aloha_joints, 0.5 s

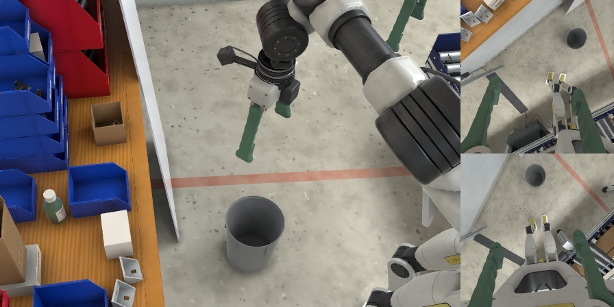R joints 170 9 -101 104 -71 58 -170, 353 -37 1409, 0 0 -100, 0 -100 0, 124. L joints -1 145 37 104 -79 50 137, 453 381 1375, 0 0 -100, 0 -100 0, 124. Torso joints 537. Camera 157 1014 2189, 31 -53 -79, -82 -57 6
[-0.014, 2.532, 0.649, 1.816, -1.375, 0.874, 2.396, 1.00, 2.959, 0.157, -1.756, 1.820, -1.244, 1.016, -2.973, 1.00, 0.537]

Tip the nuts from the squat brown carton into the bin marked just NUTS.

[0.033, 2.544, 0.632, 1.819, -1.369, 0.890, 2.394, 1.00, 2.968, 0.162, -1.716, 1.816, -1.292, 1.011, -2.984, 1.00, 0.522]
